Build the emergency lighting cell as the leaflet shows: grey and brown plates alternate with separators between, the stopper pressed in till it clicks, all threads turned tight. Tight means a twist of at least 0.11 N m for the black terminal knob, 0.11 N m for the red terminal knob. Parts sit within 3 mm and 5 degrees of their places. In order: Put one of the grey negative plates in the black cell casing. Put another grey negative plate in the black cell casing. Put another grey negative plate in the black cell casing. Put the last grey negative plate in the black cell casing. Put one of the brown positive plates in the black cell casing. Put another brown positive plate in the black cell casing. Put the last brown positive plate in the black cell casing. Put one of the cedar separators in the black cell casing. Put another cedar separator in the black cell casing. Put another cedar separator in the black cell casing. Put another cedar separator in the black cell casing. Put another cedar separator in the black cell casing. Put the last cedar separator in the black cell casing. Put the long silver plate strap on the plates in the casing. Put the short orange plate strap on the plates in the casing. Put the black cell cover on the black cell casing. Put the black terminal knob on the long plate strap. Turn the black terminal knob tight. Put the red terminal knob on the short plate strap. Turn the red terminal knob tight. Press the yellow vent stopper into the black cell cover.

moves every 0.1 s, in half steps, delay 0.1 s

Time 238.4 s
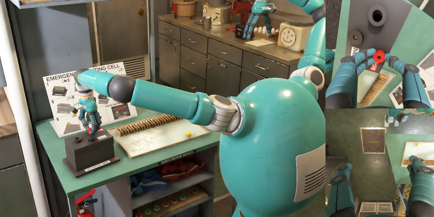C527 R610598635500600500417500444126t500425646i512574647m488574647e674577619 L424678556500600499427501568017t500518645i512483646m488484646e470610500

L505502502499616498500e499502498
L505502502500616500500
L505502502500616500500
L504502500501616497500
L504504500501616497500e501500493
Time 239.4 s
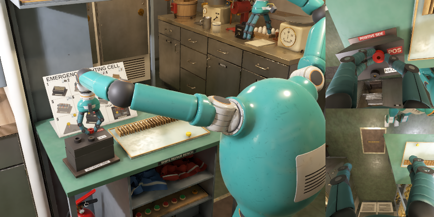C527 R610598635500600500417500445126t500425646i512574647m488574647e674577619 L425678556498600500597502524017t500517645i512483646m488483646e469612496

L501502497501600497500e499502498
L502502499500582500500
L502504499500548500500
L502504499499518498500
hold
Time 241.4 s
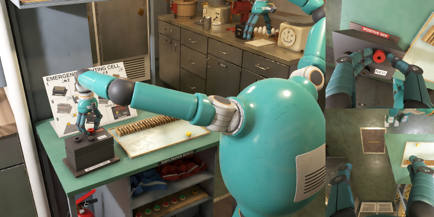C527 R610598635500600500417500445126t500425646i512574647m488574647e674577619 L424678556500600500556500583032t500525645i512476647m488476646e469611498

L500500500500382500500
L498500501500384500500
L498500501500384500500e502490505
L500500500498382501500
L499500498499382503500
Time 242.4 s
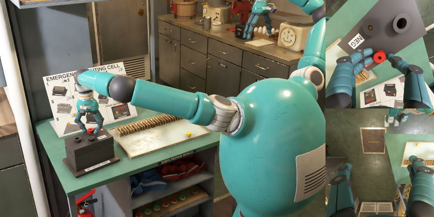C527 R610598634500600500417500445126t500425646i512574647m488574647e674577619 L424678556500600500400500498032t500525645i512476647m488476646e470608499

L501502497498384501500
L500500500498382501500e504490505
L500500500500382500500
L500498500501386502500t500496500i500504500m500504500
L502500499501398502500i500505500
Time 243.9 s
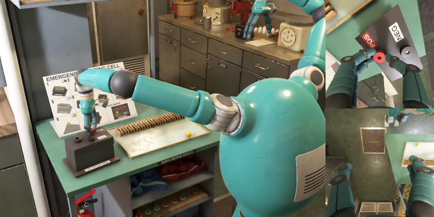C527 R610598634500600500417500444126t500425646i512574647m488574647e674577619 L424678556500600500491500400018t500519645i512484646m488483646e471606500

L500500504500616500500
L502502504500618500500i500508497e498504501
L502502504499618498500t500488496i500509497m500508497
L502502504499618498500
L502502504501618497500i500508497
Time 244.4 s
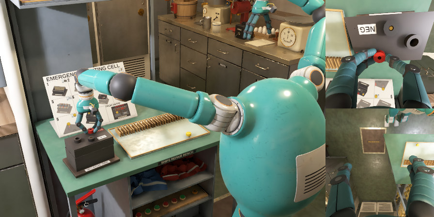C527 R610598634500600500417500444126t500425646i512574647m488574647e674577619 L424678556500600500408500460018t500519645i512485646m488484646e470608500

L502502504502618499500t500487495m500507498e499502498
L504502505500618500500
L504500505500618500500
L504502505501618497500
L504502505501618497500
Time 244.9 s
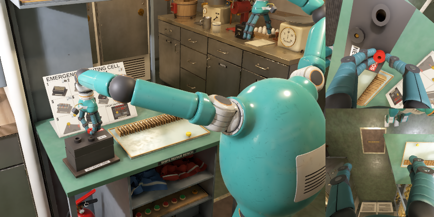C527 R610598634500600500417500444126t500425646i512574647m488574647e674577619 L424678556500600500422500563017t500518645i512484646m488484646e470609499

L505500502500618500500
L505502502500620500500e501498497
L505502502501620497500
L505502502501618497500
L504502500502618499500t500490496i500511496
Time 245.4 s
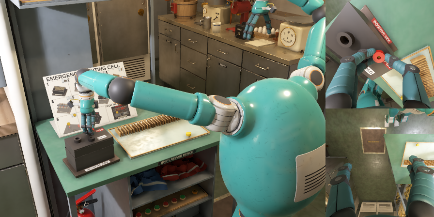C527 R610598635500600500417500444126t500425646i512574647m488574647e674577619 L424678556500600500522500598017t500517645i512483646m488483646e469611498

L504502500500618500500m500509496
L504502498499618498500
L502502499499618498500e499504498
L502502499501618497500
L502502499502616499500
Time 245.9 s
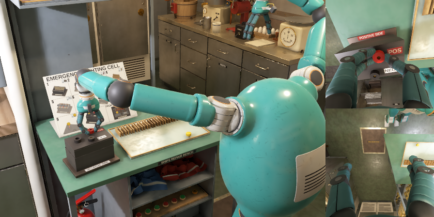C527 R610598635500600500417500445126t500425646i512574647m488574647e674577619 L425678556500600500597500526017t500517645i512483646m488483646e469613497

L502502499502604499500
L501502502499584498500e503498501
L501502502499550498500
hold
L503502501500502500500
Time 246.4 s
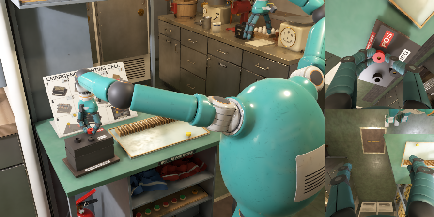C527 R610598634500600500417500444126t500425646i512574647m488574647e674577619 L424678556500600500584500446017t500518645i512484646m488483645e469613497

hold
hold
L501500502500498500500t500492497i500507498m500507498
L501500502500496500500t500497499i500503499m500502499
Lt500501500i500499500m500499500
L503500501500492500500t500502500i500498500m500498500
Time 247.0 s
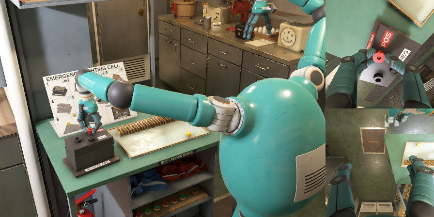C527 R610598635500600500417500445126t500425646i512574647m488574647e674577619 L424678556500600500584500446018t500518645i512484646m488483646e469613497

L501500502500464500500t500503500i500497500m500497500
L498500501500432500500t500504500i500496500m500497500
L498500501500406500500t500503500m500497500
L500500500500392500500i500497500m500498500
L500500500498384501500t500502500i500497500
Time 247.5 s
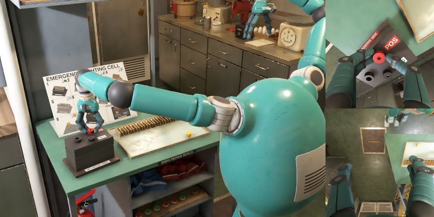C527 R610598635500600500417500445126t500425646i512574647m488574647e674577619 L424678556500600500599500489026t500522645i512479646m488479646e469613497

L499500498498382501500m500499500e502490505
L498500501500382500500m500499501
L499498503501384502500
L500502500498384501500t500501501m500499501
L499500498500382500500
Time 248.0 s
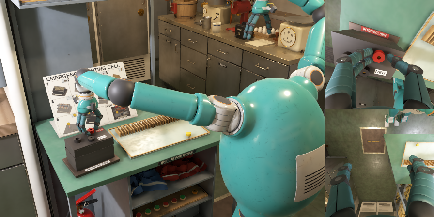C527 R610598635500600500417500445126t500425646i512574647m488574647e674577619 L424678556500600500556500583031t500524645i512476646m488477647e469612498

L499500498501382502500e502488504
L498500501499382503500
L501500502500382500500
L500500500500382500500
L499498498500384500500
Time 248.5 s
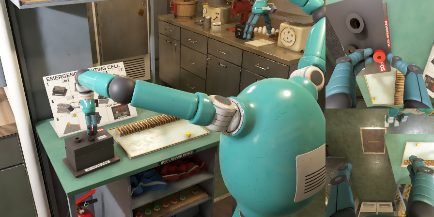C527 R610598635500600500417500445126t500425646i512574647m488574647e674577619 L424679556500600500452500588032t500525646i512476646m488476647e470610498

L499500498500384500500
L499500498498382501500e503492503
L499500498498382501500
L500500500501382502500
L500500500501382502500e503492501
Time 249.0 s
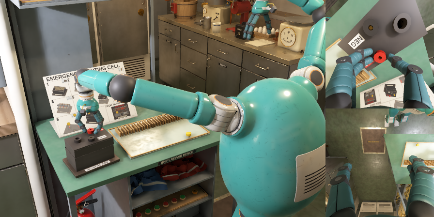C527 R610598635500600500417500445126t500425646i512574647m488574647e674577619 L424678556500600500400500498032t500525646i512476646m488476647e470608499

L499500498500382500500
L500500500500384500500
L500502500500384500500e502492505
L500500500500384500500t500495500i500503501m500505500
L500498500500396500500t500494500i500504501m500506500
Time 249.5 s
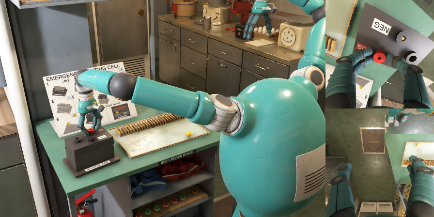C527 R610598635500600500417500445126t500425646i512574647m488574647e674577619 L424679556500600500456500410032t500525646i512476646m488476647e471607499

L502500499500416500500t500494500i500504501m500506500
L500500500500452500500t500494500i500506500m500506500
L500500500500482500500t500499500i500506500m500501500
Li500507499
Lt500497499i500502499m500503499
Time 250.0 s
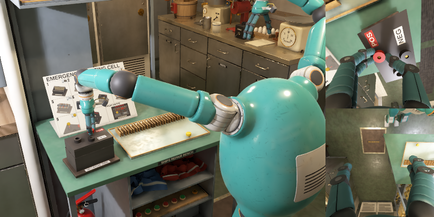C527 R610598635500600500417500444126t500425646i512574647m488574647e674577619 L424678556500600500517500401020t500519646i512482647m488482647e471606500

L500500500500508500500t500491497i500504498m500507498
L500500500500536500500t500487495i500506497m500510497
L500502500500568500500t500488496i500507498m500509497
L501500502500594500500i500507498e497502503
L499500503500610500500m500509497
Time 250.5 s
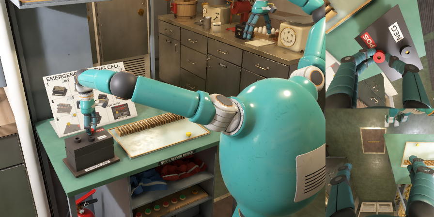C527 R610598635500600500417500444126t500425646i512574647m488574647e674577619 L424679556500600500491500400018t500518646i512484647m488483647e471606499

L499500503500616500500t500489496i500508497
L499500503500618500500t500487495i500508497m500510497
L501502502499618498500t500486494i500509496m500511496
L501502502499618498500t500485494i500509497e499504503
L499500503500618500500
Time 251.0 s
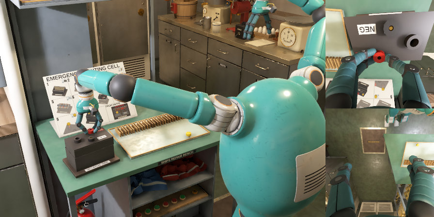C527 R610598634500600500417500444126t500425646i512574647m488574647e674577619 L424679556500600500409500460017t500518646i512484646m488483647e470608499

L502500504500618500500
L502502504500618500500
L502500504501618497500
L503500503499618498500e500502500
L503502503500618500500
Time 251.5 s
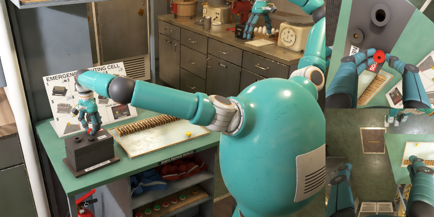C527 R610598634500600500417500444126t500425646i512574647m488574647e674577619 L424679556500600500422500563017t500518645i512484647m488484647e469610499

L503502503502618499500
L503502501501620497500
L503502501499620498500e501502497
L503502501500618500500
L503502501500618500500
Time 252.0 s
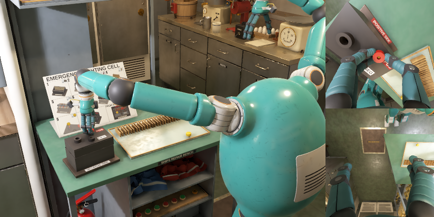C527 R610598634500600500417500444126t500425646i512574647m488574647e674577619 L424679556500600500522500598017t500517645i512483647m488483647e469611498

L502502499501618497500t500487495i500511496m500512496
L502502499501618497500
L502502499502618499500e500500496
L502502499500618500500
L502502499500616500500
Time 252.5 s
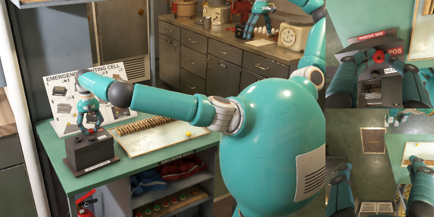C527 R610598634500600500417500444126t500425646i512574647m488574647e674577619 L424679556500600500597500525017t500517645i512483647m488483647e469613497

L500502500499604498500
L500502500499586498500
L501502502499550498500
L503502501500518500500
hold
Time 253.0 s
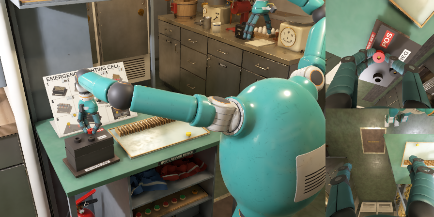C527 R610598634500600500417500445126t500425646i512574647m488574647e674577619 L424679556500600500584500446017t500517645i512484646m488483647e469614497

hold
L501502502499498498500t500490496i500508497m500509497
L501502502499496498500t500497499i500503499m500503499
Lt500501500i500499500m500499500
L503502501500492500500t500502500i500497500m500498500
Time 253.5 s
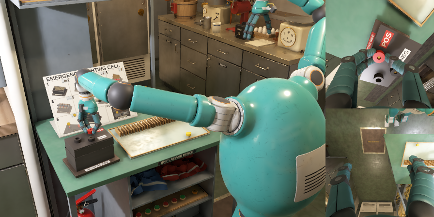C527 R610598634500600500417500445126t500425646i512574647m488574647e674577619 L424679556500600500584500445018t500518645i512484646m488483647e469614497

L501502502500466500500t500503500i500496500m500496500
L498502501500434500500t500504500i500495500m500496500e502492504
L498502501500406500500t500506500i500494500m500494500
L499500498500390500500t500506500m500494500
L497500499501384502500t500505500i500495500m500495500
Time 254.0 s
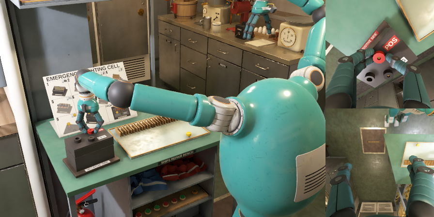C527 R610598635500600500417500445126t500425646i512574647m488574647e674577619 L424679556500600500599500486027t500522645i512479646m488479646e469613498

L497502499501384502500t500502500i500498500
L500500500500384500500t500499500m500499500e501492506
L500500500498384501500t500496499i500503500m500503500
L499500503498384501500t500491498i500507499m500507499
L498502501500384500500t500487496i500510498m500511498
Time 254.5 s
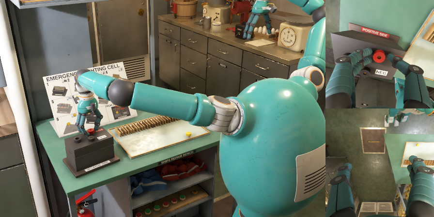C527 R610598634500600500417500444126t500425646i512574647m488574647e674577619 L424679556500600500559500581033t500525645i512475646m488474646e469612498

L499500498500384500500t500502501i500499501m500500501
L499500498499384503500t500506502m500496501e503488503
L499500498499384503500t500508502i500495501
L500500500500384500500
L500500500500384500500t500501500
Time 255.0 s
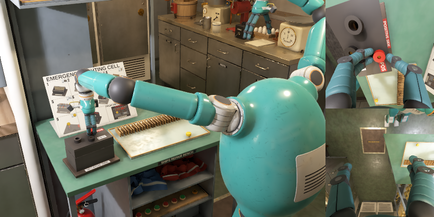C527 R610598634500600500417500444126t500425646i512574647m488574647e674577619 L424679556499600500456500590030t500524646i512477647m488477647e470610498

L498500501500388500500t500495500i500505500m500504500
L500500500500400500500m500505500
L499500498500416500500t500495500m500505500e503490503
L499502498500452500500t500501500i500505500m500505500
L500500500500484500500i500505500m500505500
